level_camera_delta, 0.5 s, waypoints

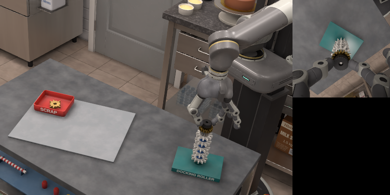R 295 946 1251, 0 100 0, 98 0 22, 28, tips 0 -27 176, 30 95 176, 0 24 178, -30 94 176. Camera 1154, 6 57 82, 100 -10 0

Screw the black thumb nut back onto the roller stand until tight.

R501502500500499500509t500496500i500501500m500504500r500501499
